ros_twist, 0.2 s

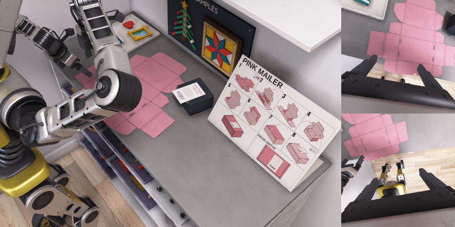R 305 -153 392, 0 0 -100, 0 -100 0, 110. L 367 121 155, 46 -8 -88, -4 -100 7, 110. Base. Camera -92 -868 1090, 45 46 -77, 71 -70 -1

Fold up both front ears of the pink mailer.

right_twist: {linear: {x: 0.000, y: 0.000, z: 0.000}, angular: {x: 0.00, y: 0.00, z: 0.00}}
right_gripper: {position: 0.110}
left_twist: {linear: {x: -0.042, y: 0.036, z: -0.019}, angular: {x: 0.05, y: 0.13, z: 0.23}}
left_gripper: {position: 0.110}
cmd_vel: {linear: {x: 0.000, y: 0.000}, angular: {z: 0.00}}
